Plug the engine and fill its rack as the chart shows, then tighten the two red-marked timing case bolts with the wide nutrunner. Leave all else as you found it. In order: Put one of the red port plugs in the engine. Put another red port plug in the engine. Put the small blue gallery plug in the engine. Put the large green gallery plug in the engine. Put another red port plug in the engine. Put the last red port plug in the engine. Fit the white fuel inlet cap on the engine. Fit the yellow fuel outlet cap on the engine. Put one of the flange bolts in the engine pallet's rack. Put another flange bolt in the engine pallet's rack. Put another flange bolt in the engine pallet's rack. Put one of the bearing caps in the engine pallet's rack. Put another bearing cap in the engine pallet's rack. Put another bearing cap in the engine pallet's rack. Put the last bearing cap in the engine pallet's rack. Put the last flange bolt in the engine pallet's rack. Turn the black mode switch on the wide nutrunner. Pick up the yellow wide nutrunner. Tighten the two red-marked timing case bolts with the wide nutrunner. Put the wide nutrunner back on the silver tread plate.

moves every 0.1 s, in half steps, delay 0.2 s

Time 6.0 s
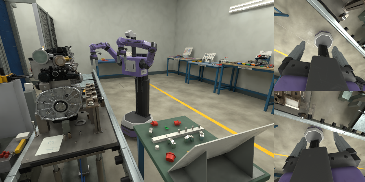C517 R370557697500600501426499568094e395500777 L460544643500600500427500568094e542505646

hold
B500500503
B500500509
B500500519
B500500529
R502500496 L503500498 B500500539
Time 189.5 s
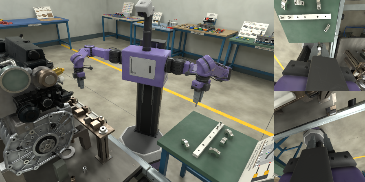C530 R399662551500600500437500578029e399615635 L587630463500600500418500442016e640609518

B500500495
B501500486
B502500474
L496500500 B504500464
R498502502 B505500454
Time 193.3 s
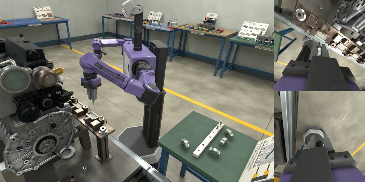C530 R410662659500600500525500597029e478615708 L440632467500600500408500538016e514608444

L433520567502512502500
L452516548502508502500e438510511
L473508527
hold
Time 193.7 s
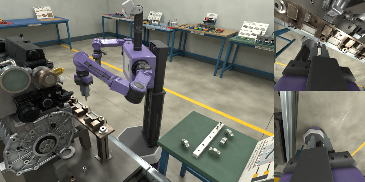C530 R410662659500600500526500597029e478615708 L428635478500600500411500545016e500608446

L496502504500502500500
hold
hold
hold
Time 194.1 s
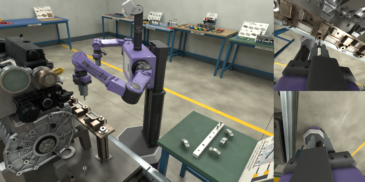C530 R410662659500600500525500597029e478615708 L426636480500600500411500546016e498609446

L500512500
L500528500
L498548502
L498560502
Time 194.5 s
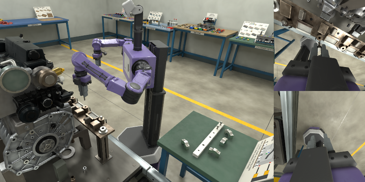C530 R410662659500600500526500597029e478615708 L426637480500600500412500547016e498610446

L498558502
L500550500
L500536500
L502524500
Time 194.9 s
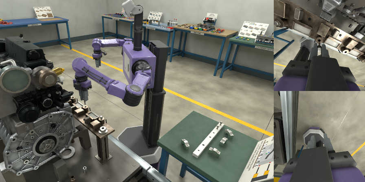C530 R410662659500600500526500597029e478615708 L426646480500600500412500547016e499613446

hold
L500506500
hold
hold
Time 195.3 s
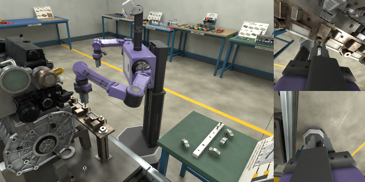C530 R410662659500600500526500597029e478615708 L426649480500600500412500547016e500614445

hold
L500506500
L500512500
L500524500
L500530500
L500532500
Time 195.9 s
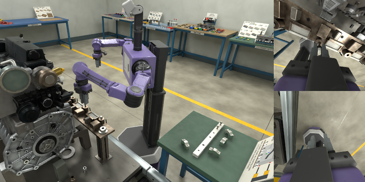C530 R410662659500600500526500597029e478615708 L426650480500600500412500547016e500614445

L500526500
hold
L502508500500500500512
hold
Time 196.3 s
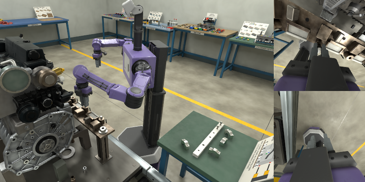C530 R410662659500600500526500597029e478615708 L426655480500600500412500547016e500616445

hold
L500500500
L500498500
L500490500
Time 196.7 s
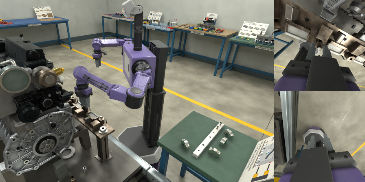C530 R410662659500600500526500597029e478615708 L426656480500600500412500547028e501616445

L500478500
L500458500
L502440498e492486502
L511426487500498500500
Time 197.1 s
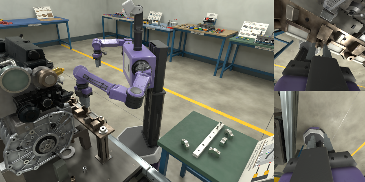C530 R410662659500600500526500597029e478615708 L426654480500600500412500547028e500615445

L525422473500496500500
L544428450500492500500
L561438433500490500500
L561454435500490500500
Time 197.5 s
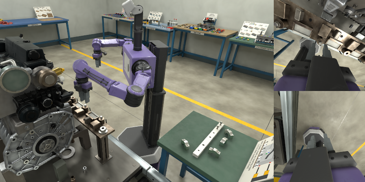C530 R410662659500600500526500597029e478615708 L427644479500600500411500546028e501612445

L553470445500492500500
L532484466500494498500
L517494483
L506498494
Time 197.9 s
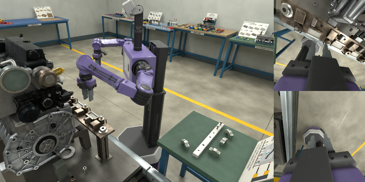C530 R411662658500600500525500597029e478615708 L437635468499600500409499541028e513609444

hold
hold
hold
B499500505
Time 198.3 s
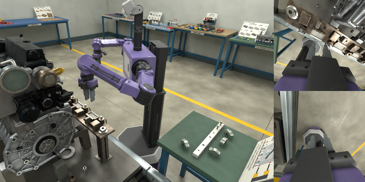C530 R410662659500600500526500597029e478615708 L438635467500600500408500540028e513609444

B498500514
B496500526
B495500536
R500498498 L504500498 B493500545
B492500554
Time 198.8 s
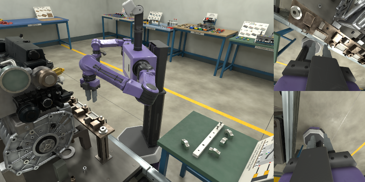C530 R408662655500600500522500598029e474615707 L443635465500600500407500537028e519609444

R500500498 B491499563
R500500498 B490499570
B489499575
L502500500 B488499578
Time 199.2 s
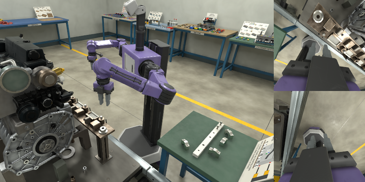C530 R400662636500600500505500600029e453615698 L468635455500600500402500520028e550609449

B487499582
B487499584
B487499585
L502500500 B487499584
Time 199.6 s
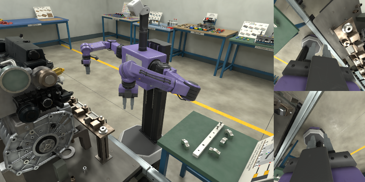C530 R395662611500600500482500598029e433615682 L502635450500600500400500497028e585609463

B488499582
R500500500 B489499578
B489499573
L498500500 B489499566
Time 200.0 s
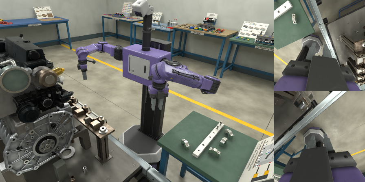C530 R397662583500600500459500591029e416615662 L539635452500600500404500474028e615609485

B491499559
R500500502 B493499551
B494500543
L496500498 B495500533
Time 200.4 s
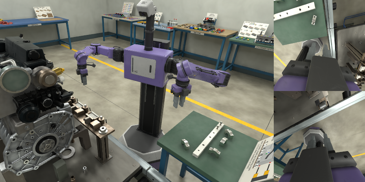C530 R402662563500600500443500582029e407615644 L566635461500600500410500456028e634609505

R498500502 B496500522
B498500511
R498500504 L496500498
hold
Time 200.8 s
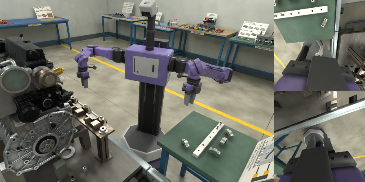C530 R406662554500600500436500577029e404615638 L578635466500600500414500449028e640609514

L498500498
hold
hold
hold
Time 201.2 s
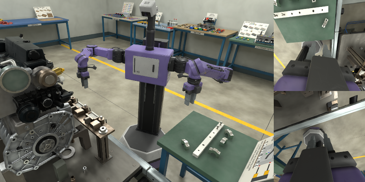C530 R406662554500600500436500577029e404615638 L578635466500600500414500449028e640609514

hold
L514504505500498500500
L531508510500496500500
L561518521500492500500
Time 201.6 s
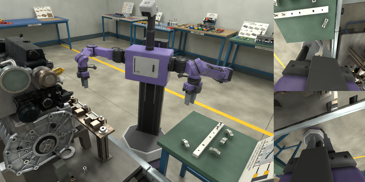C530 R406662554500600500436500577029e404615638 L578635466500600500414500448028e640609514

L588528530500488500500
L616544538500486500500
L634560545500484500507
L643576549500482500500
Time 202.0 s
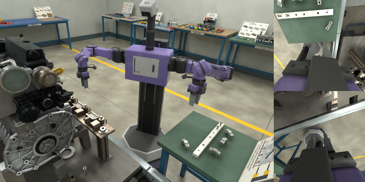C530 R406662554500600500436500577029e404615638 L587638469500600500417500445028e645610521

L643586549500482500500
L637598547500482500500
L630606546502482500500
L626614542502482498500
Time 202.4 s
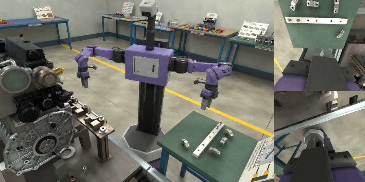C530 R406662554500600500436500577029e404615638 L612652477499600500423499436035e654612549

L620618540500484498500
L608614537500486498500
L594602533500488500500
L571580526
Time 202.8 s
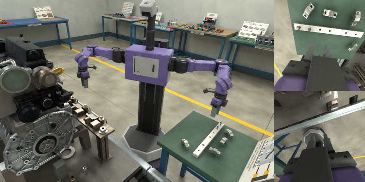C530 R406662554500600500436500577029e404615638 L631670484500600500429500430035e654614564

L551558517500494498500e497498526
L529536511e499496514
hold
hold
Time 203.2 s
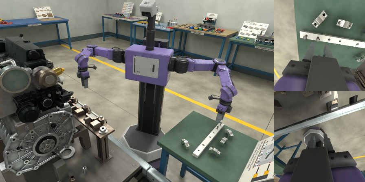C530 R406662554500600500436500577029e404615638 L640680487500600500431500427035e653615569

hold
hold
L500516500
L500534500
L500552500
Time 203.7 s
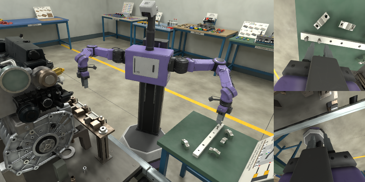C530 R406662554500600500436500577029e404616638 L641682487500600500432500427035e653615569

L500558500
L500550500
L500538500
L500522500
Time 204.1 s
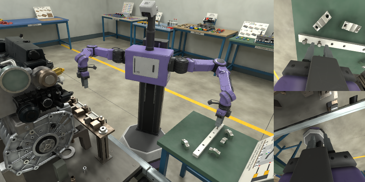C530 R406662554500600500436500577029e404616638 L641690487500600500432501427035e653616568

hold
hold
hold
L500500500500500500466
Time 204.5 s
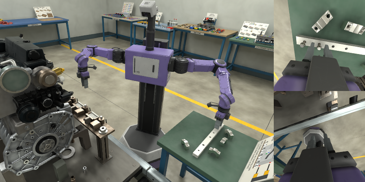C530 R406662554500600500436500577029e404616638 L641693487500600500432501427035e653617567

hold
hold
hold
hold
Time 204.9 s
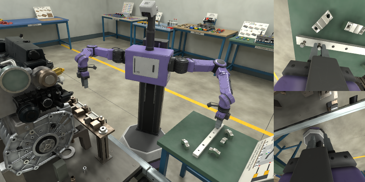C530 R406662554500600500436500577029e404616638 L641693487500600500432501427016e653617567

hold
L500488500
L500472500
L498444500
L496420498
L486398493
L471386485
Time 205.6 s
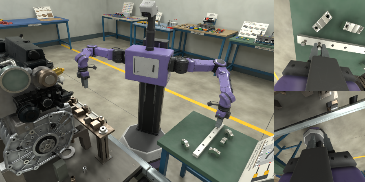C530 R406662554500600500436500577029e404616638 L641690487501600500432500427016e653616568

L451376476500502500500
L434372469
L420372462502504500500
L410374460
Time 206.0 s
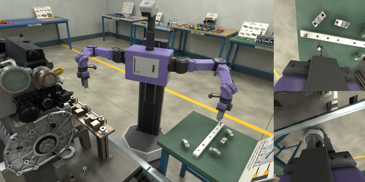C530 R406662554500600500436500577029e404616638 L637670485501600500432500427016e654613566

L400378459502504500500
L394382459
L386390460500504502500
L378398460500504502500
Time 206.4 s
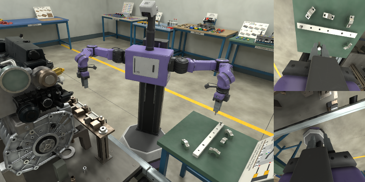C530 R406662554500600500436500577029e404616638 L623651479501600500430501428016e654610553

L368412463
L360426463500504500500
L356446467500504500500
L358464471e438498379
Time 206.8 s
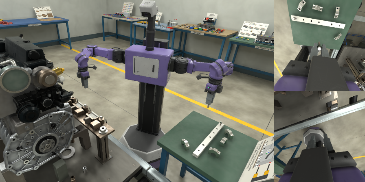C530 R406662554500600500436500577029e404616638 L604635473501600501429501430016e650610532

L381480478498504502500e445490409
L409490485
L445496491
hold
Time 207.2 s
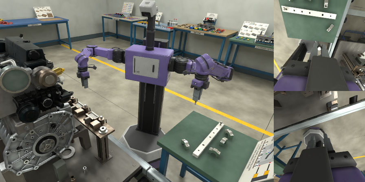C530 R406662554500600500436500577029e404615638 L585629468501600501428501431016e643609518

hold
hold
hold
hold
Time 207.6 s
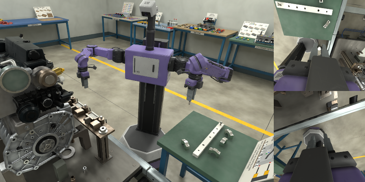C530 R406662554500600500436500577029e404615638 L578629467500600500427500431016e640608513

B501500496
B502500489
B503500479
L498500500 B504500470
R498500502 B506500462
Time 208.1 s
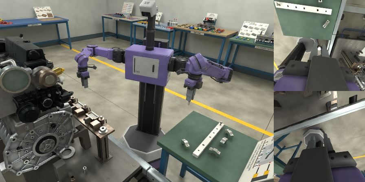C530 R405662556500600500437500578029e405615641 L576629466500600500426500433016e637608510

B507500455
L498500498 B508500448
B509499441
R500500502 B510499435
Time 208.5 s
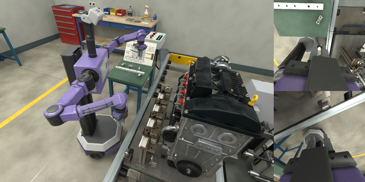C539 R481689397500600500444500417029e401642373 L518656587500600500586500449016e457636634

L501500496502502501500 B511499429
B512499425
R498500499 B512499420
L501500498500500500500 B512499418
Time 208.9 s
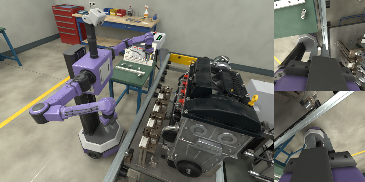C539 R464689385500600500430500429029e381642376 L535656565500600500575500434016e484636622

B513499415
L498498499 B514499414
B514499413
B513499413
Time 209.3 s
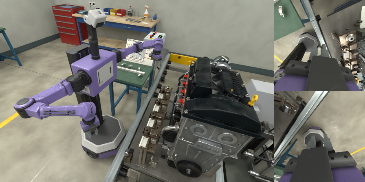C539 R439689375500600500415500447029e356642386 L551656533500600501557501418016e514635600

B513499414
B513499416
B513499419
B512499423
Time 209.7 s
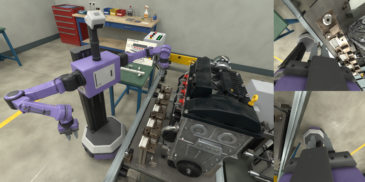C539 R411689370500600500405500470029e334642402 L558656495500600501535501406016e540635570

B511499427
L499500502 B510499433
B509499438
R500500500 B508499445
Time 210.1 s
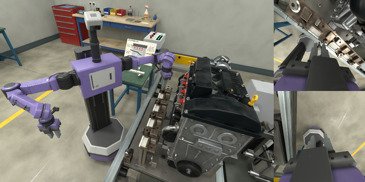C539 R386689372500600500400500492029e317642420 L557656461500600501513501401016e556635538

L501500503 B508499452
B507499460
R503500499 B505499468
B503499477
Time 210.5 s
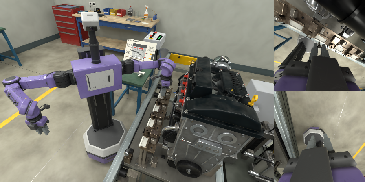C539 R366689378500600500401500510029e307642438 L551656435500600501495501400016e563635508

B502499485
R502498501 L501498504
L501500503
hold
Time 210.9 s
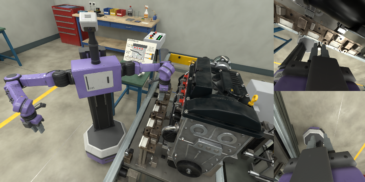C539 R360689380500600500401500516029e305642443 L548656427501600501489501401016e564635502

hold
hold
hold
L489506490 B500500500
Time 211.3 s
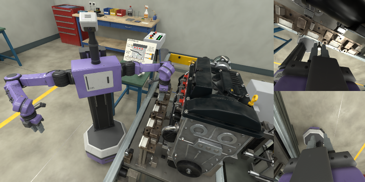C539 R360689380500600500401500516029e305642443 L548656427500600500489500401016e564635501

L478514479
L463524468500498500500
L455530459
L453530460
L458526464500498500500
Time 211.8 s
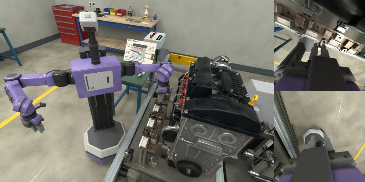C539 R360689380500600500401500516029e305642443 L544658424501600501489501401016e565636497

L470518477
hold
hold
hold
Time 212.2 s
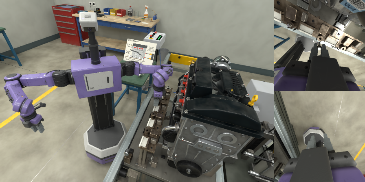C539 R360689380500600500401500516029e305642443 L538662418501600501490501400016e564637492

hold
L500514500
L500528500
L500548500
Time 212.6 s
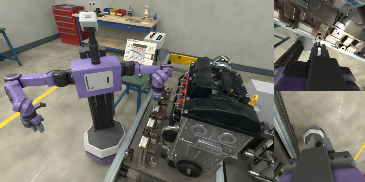C539 R360689380500600500401500516029e305642443 L538663418501600501490501400016e564637492

L500560500
L500560500
L500550500
L500536500
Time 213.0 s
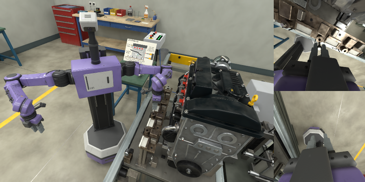C539 R360689380500600500401500516029e305642443 L538671418501600501491501400016e565640493

L500524500
hold
hold
hold
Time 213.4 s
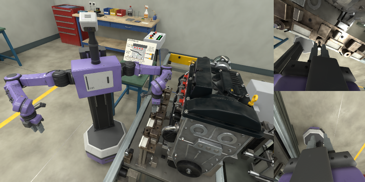C539 R360689380500600500401500516029e305642443 L538676418501600501490501400016e565642494

hold
L500506500
L500514500e499512502
L500524500
L500532500
